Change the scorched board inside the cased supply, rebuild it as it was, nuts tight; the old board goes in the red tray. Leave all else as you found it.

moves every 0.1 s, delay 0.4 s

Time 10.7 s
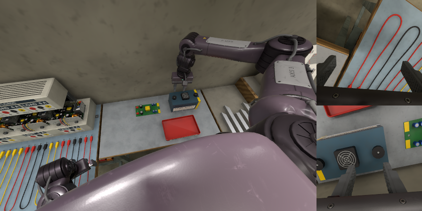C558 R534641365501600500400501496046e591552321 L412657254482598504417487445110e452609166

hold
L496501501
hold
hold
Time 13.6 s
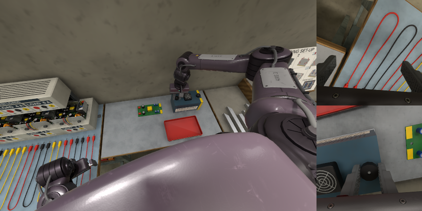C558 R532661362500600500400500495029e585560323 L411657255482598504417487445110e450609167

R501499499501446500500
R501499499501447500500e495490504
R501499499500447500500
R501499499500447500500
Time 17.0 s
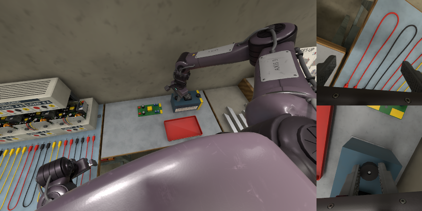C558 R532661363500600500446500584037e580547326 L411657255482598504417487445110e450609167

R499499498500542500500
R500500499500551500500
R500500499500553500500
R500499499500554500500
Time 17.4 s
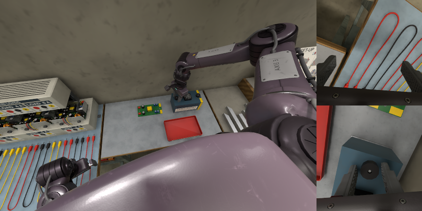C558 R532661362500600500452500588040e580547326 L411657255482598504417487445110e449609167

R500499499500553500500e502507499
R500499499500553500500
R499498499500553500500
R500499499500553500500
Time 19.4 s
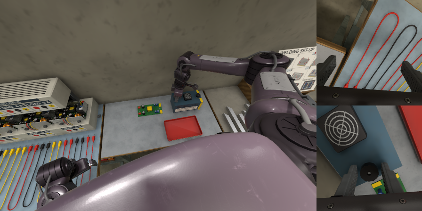C558 R532661363500600500466500406040e586564321 L411657255482598504417487445110e449609167

R500499498500550500500
R500499499500531500500
R500499499500511500500
hold
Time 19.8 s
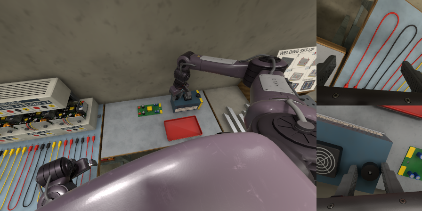C558 R532661363500600500409500459040e586567320 L411657255482598504417487445110e449609167

hold
R500499499500499500481
hold
hold
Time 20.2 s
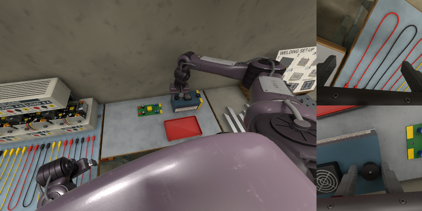C558 R532661363500600500400500496040e586569320 L411657255482598504417487445110e449609167

hold
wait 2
R501499498500497500500e499496502
R501499498500477500500
R501499499500456500500
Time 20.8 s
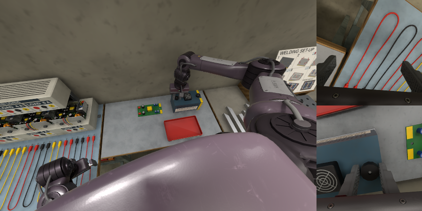C558 R531661363500600500400500495029e587569320 L411657255482598504417487445110e449609167

R501499499500447500500
R501499499501445500500
R501499499501445500500e498492503
R501499498500445500500
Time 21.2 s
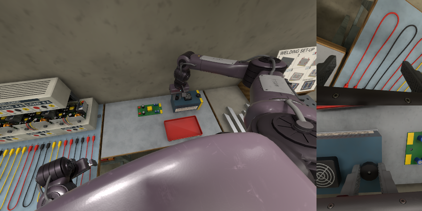C558 R532661362500600500404500472029e587567320 L411657255482598504417487445110e450609167

R501499498500445500500
R501499498500445500500
R501499499500445499500
R501499499501445499500e497493503
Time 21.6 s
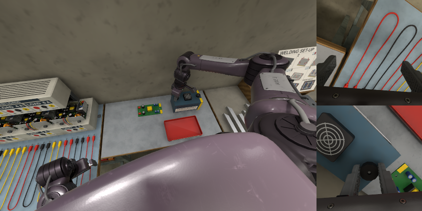C558 R531661363499600500455500411029e586565321 L411657255482598504417487445110e450609167

R501499499501445500500
R501499499500445500500
R501499499500446500500e498491502
R501499499500445500500
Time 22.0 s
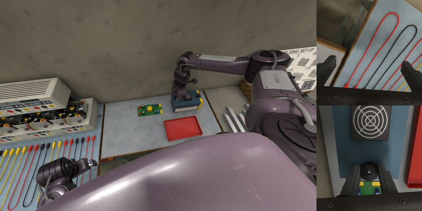C558 R532661363500600500536500407029e586563322 L411657255482598504417487445110e450609167

R501499499501445500490
R501499499501445500500
R501499498500445500500e497491502
R501499498500445500500
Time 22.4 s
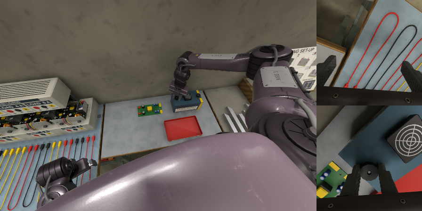C558 R532661363500600500593500463029e585559323 L411657255482598504417487445110e450609167

R501499498500445500500
R501499498500445500500
R501499498500446500500e495489502
R501499498500445500500
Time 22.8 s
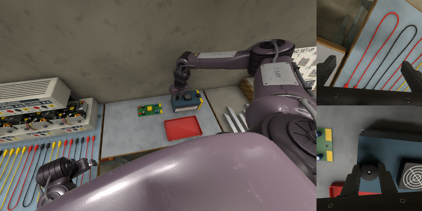C558 R532661363500600500590500543029e584556324 L411657255482598504417487445110e450609167

R501499498500445500500
R501499499500445500500
R501499499500445500500
R501499499501449500500e492488503
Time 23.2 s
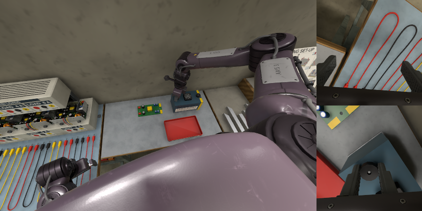C558 R532661362500600500529500596029e583552325 L411657255482598504417487445110e450609167

R501499499501468500500
hold
hold
hold
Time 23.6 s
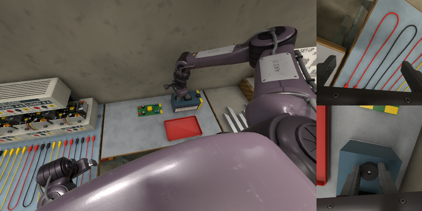C558 R532661363500600500449500586029e581549326 L411657255482598504417487445110e450609167

R501499498500500500512
hold
hold
hold
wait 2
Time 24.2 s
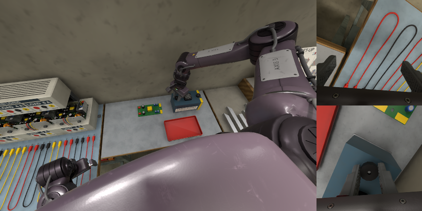C558 R532661362499600500434500575029e579546326 L411657255482598504417487445110e450609167

hold
hold
R499499500501512500500
R499499500500534500500
R500499498500548500500
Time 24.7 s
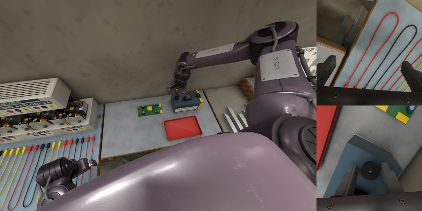C558 R532661362500600500434500575041e579546326 L411657255482598504417487445110e450609167

R500499499500552500500
R500499499500553500500
R500499499500554500500
R500499498500554500500
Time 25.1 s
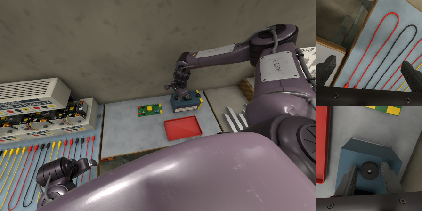C558 R532661363500600500462500593041e580548326 L411657255482598504417487445110e450609167

R500499498500553500500
R500499499500552500500e500506500
R500500499500553500500
R500499499500553500500
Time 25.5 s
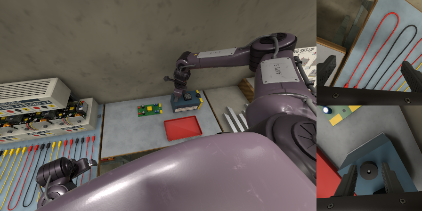C558 R532661362500600500541500591041e582552325 L411657255482598504417487445110e449609167

R500499499500553500500
R499499499500553500500
R500499499500553500500
R500499499500553500500e499505500
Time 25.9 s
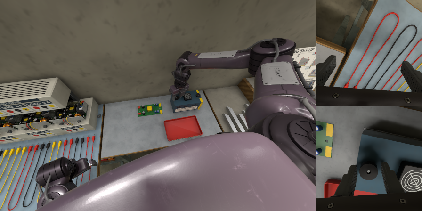C558 R532661362500600500594500534041e584555324 L411657255482598504417487445110e449609167

R500499499500553500500
R499499498500553500500
R500500498500553500500
R500500499500553500500
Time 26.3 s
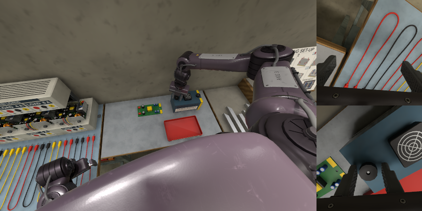C558 R532661363499600500590501456041e585559323 L411657255482598504417487445110e449609167

R500499499500553500500e499503500
R500499499500553500500
R500499499500553500500
R500499499500553500500
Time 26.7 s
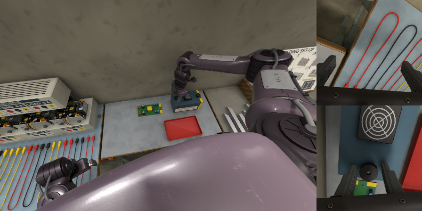C558 R532661363500600500530501405041e586562322 L411657255482598504417487445110e449609167

R500499499500553500500
R499499498500553500500
R500499498500553500500
R499499499500542501500e499502500
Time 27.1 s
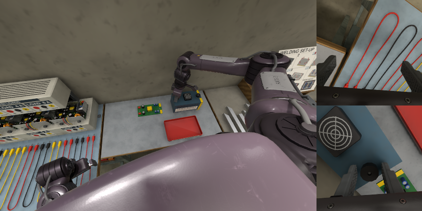C558 R532661363500600500452500412041e586564321 L411657255482598504417487445110e449609167

R500499499500520500500
R500499499500505500500
hold
hold
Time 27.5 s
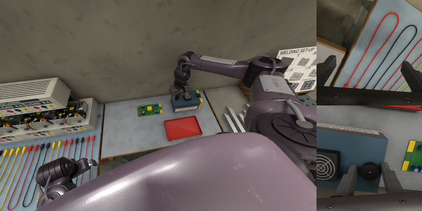C558 R532661362500600500404500471041e587567320 L411657255482598504417487445110e449609167

R500499499500499500481
hold
hold
hold
hold
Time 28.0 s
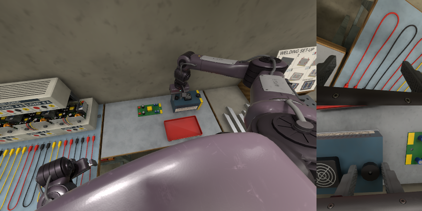C558 R532661363500600500402500481041e587567320 L411657255482598504417487445110e449609167

hold
R501499499500489500500
R501499499500467500500
R501499499500452500490
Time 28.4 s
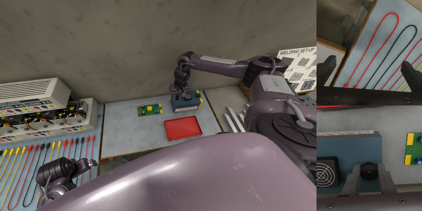C558 R532661362500600500402500480027e587567320 L411657255482598504417487445110e450609167

R501499499501447500500
R501499499501446500500
R501499499500446500500e498491503
R501499499500447500500
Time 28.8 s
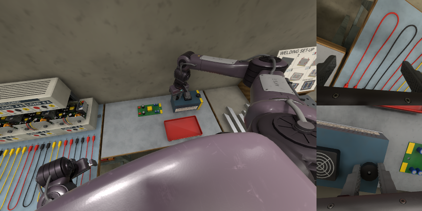C558 R532661362500600500413500450027e587567320 L411657255482598504417487445110e450609167

R501499499501447500500
R501499499501447500500
R501499499501446500500
R501499498501446500500
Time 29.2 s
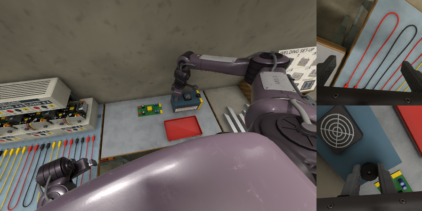C558 R532661363500600500476500403027e586564321 L411657255482598504417487445110e450609167

R501499498501447500500e496491504
R501499498501447500500
R501499498501447500500
R501499498500446500500
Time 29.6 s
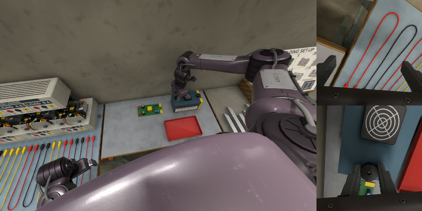C558 R532661363500600500554500416027e586562322 L411657255482598504417487445110e450609167

R501499498500446500500
R501499498500447500500
R501499498500447500500e497491502
R501499498500447500500
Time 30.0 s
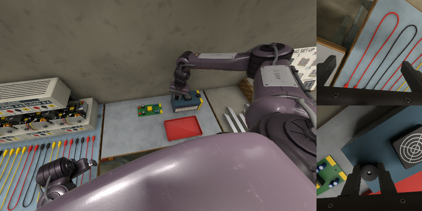C558 R532661363500600500598500480027e585558323 L411657255482598504417487445110e450609167

R501499498500447500500
R502499498500446500500
R502499498500446500500e494490504
R502499498500447500500
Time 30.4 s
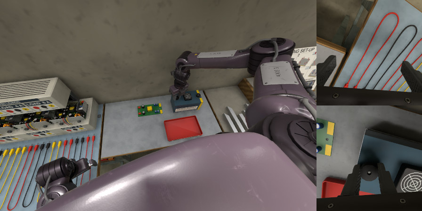C558 R532660363500600500582500557027e584555324 L411657255482598504417487445110e450609167

R502499498500447500500
R502499498500446500500
R502499499500446500500
R502500499500459500500
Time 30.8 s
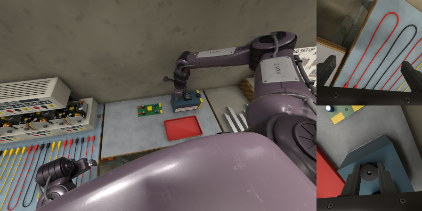C558 R532661363500600500516500599027e582552325 L411657255482598504417487445110e450609167

R502500499500481500500
R502500499500495500500
hold
hold
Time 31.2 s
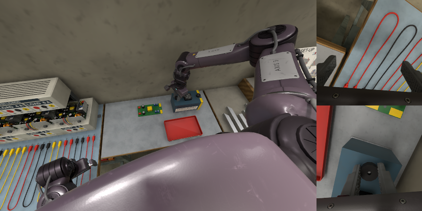C558 R532661363500600500441500581027e580548326 L411657255482598504417487445110e450609167

R501499499
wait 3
R501499499500500500513
hold
hold
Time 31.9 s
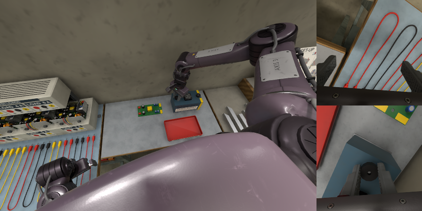C558 R531661362500600500433500575027e580547326 L411657255482598504417487445110e450609167

hold
hold
hold
R499499499500509500500
R499500499500530500500
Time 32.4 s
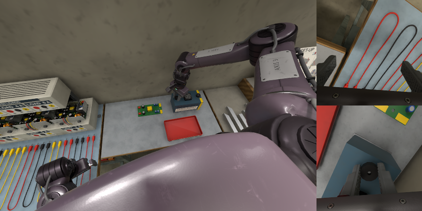C558 R532661362500600500433500574027e580547326 L411657255482598504417487445110e450609167

R500500498500547500500
R501499498500553500500
R500499499500553500500
R500499499501553500500
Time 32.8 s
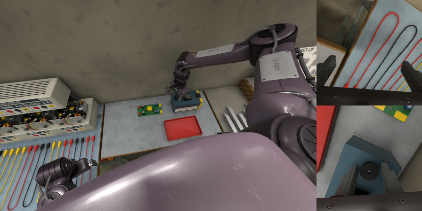C558 R531661363500600500442500581040e579547326 L411657255482598504417487445110e449609167

R500499499501553500500
R500499499500553500500e500506500
R500500499500553500500
R499499499500553500500
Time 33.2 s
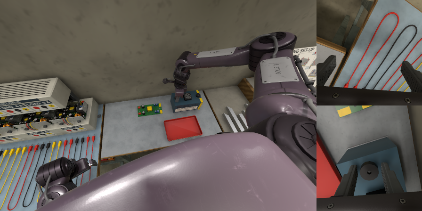C558 R532661363500600500517500599040e582552325 L411657255482598504417487445110e449609167

R500499498500553500500
R500499499500553500500
R500499499500553500500
R500499499500553500500e499505500
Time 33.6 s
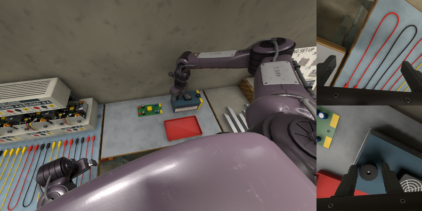C558 R532661363500600500583500556040e584555324 L411657255482598504417487445110e449609167

R499499498500553500500
R499499499500553500500
R500500499500553500500
R500499499500553500500
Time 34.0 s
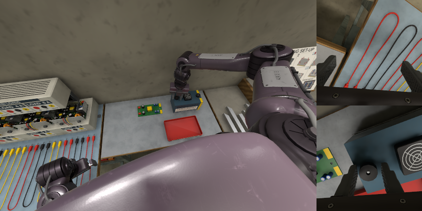C558 R532661363500600500598500479040e585559323 L411657255482598504417487445110e449609167

R500499499500553500500
R500499499500553500500e499504500
R500499498500553500500
R500499499500553500500
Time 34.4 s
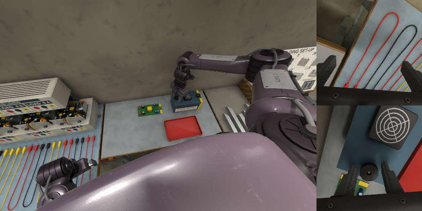C558 R532661363499600500552500415040e586562322 L411657255482598504417487445110e449609167

R500500498500553500500
R500499498500553500500
R500499499500553500500e498504500
R500499499500553500500
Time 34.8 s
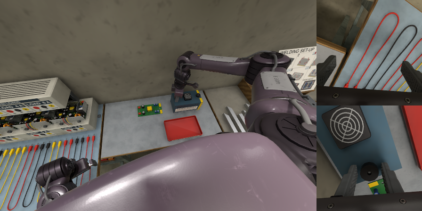C558 R532661363500600500475500403040e586564321 L411657255482598504417487445110e449609167

R499499499500545500500
R500499499500524500500
R500499499500507500500
hold
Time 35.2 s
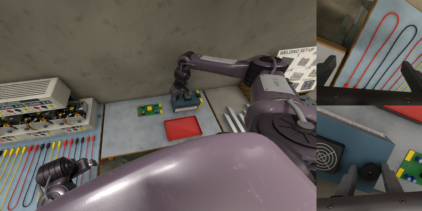C558 R532661363500600501413500451040e587567320 L411657255482598504417487445110e449609167

hold
R500499498500500500481
hold
hold
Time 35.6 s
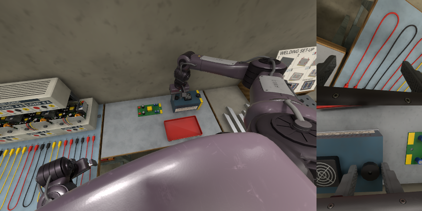C558 R532661363500600500402500481040e587568320 L411657255482598504417487445110e449609167

hold
hold
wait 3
R501499500500491500490
R501499500500471500500
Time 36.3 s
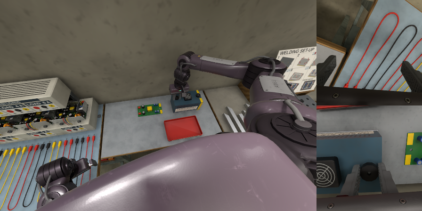C558 R532661362500600500402500481029e587568320 L411657255482598504417487445110e450609167

R501499500500454500500
R501499499500448500500
R500499499500447500500e497492504
R500499499500446500500
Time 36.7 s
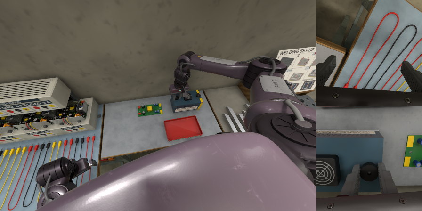C558 R532661362500600500405500470029e587568320 L411657255482598504417487445110e450609167

R500499499500446500500
R500499499500447500500
R500499499500447500500
R500499499500447500500e497492503
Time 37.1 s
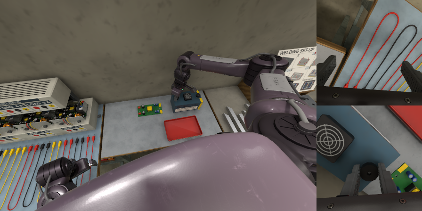C558 R532661363500600500453500412029e586566321 L411657255482598504417487445110e449609167

R500499498500447500500
R500499498500447500500
R500499498500447500500
R500499498500447500500
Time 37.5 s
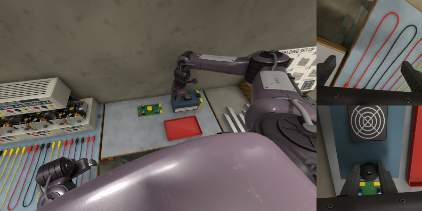C558 R532661363500600500531500405029e586563322 L411657255482598504417487445110e449609167

R500499498500447500500e498491502
R501499498500447500500
R501499498500447500500
R501499498500447500500
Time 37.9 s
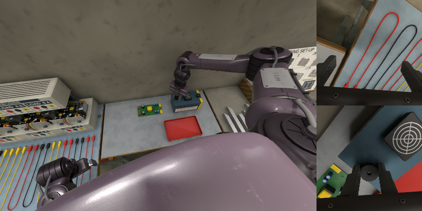C558 R532661363500600500590500456029e585560322 L411657255482598503417487445110e449609167

R501499498500447500500e495491503
R501499498500447500500
R501499498500447500500
R501499498500447500500
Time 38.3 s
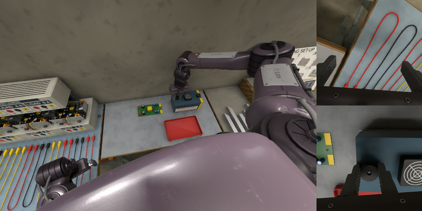C558 R532660363500600500594500534029e584557323 L411657255482598504417487445110e450609167

R502499498500447500500
R502499498500447500500e495490503
R502499498500447500500
R502499499500447500500
